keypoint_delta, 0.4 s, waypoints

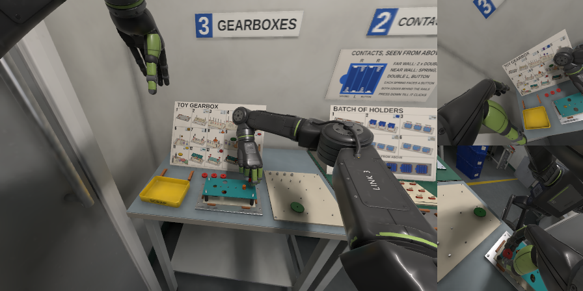R 120 384 430, 2 100 -1, 11 -2 -99, 17, tips 15 31 124, 23 63 125, 6 64 125, -10 42 56, -22 42 51. L -138 57 389, 0 100 -1, 10 -1 -100, 96, tips 15 12 123, 21 -106 124, 4 -106 125, -13 -107 122, -28 -104 102. Base. Camera 445, 0 50 87, 100 0 0

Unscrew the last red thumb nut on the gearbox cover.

R500501499511499504485499495t500496500i500504500m501503500r500499501l500500500 L500500500499500500499500500 B500500500
